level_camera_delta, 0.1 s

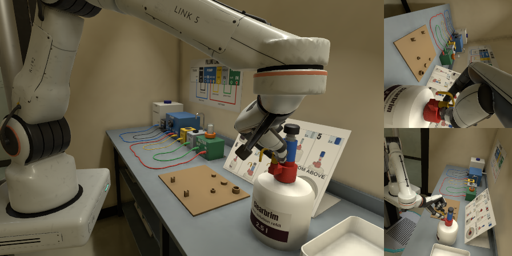R 208 184 483, 60 73 33, -44 -5 90, 1, tips 20 50 176, 23 80 178, 9 64 89, -14 61 79, -31 59 72. Base. Camera 1182, 1 24 97, 100 -2 0

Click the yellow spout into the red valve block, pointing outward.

R500507501500500500499t505521493i504479491m500500500r500500499l501500501 B500500500
